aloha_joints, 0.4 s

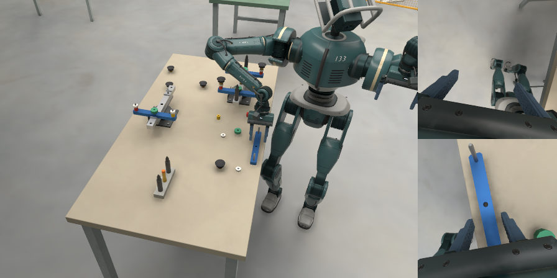R joints 101 49 -123 131 58 -60 -105, 388 -160 33, 33 11 -94, 29 -96 -1, 54. L joints 3 123 30 120 -45 98 -139, 289 300 344, 0 0 -100, 0 -100 0, 110. Torso joints 405. Base. Camera 1501 198 1065, -65 -36 -67, -49 87 1
[0.059, 2.147, 0.516, 2.093, -0.783, 1.702, -2.424, 1.00, 1.760, 0.851, -2.147, 2.289, 1.004, -1.041, -1.825, 0.49, 0.405, 0.000, 0.000, 0.000]

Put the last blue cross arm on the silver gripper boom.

[0.058, 2.147, 0.516, 2.093, -0.783, 1.702, -2.424, 1.00, 1.720, 0.850, -2.164, 2.274, 0.950, -1.023, -1.810, 0.49, 0.405, 0.000, 0.000, 0.000]
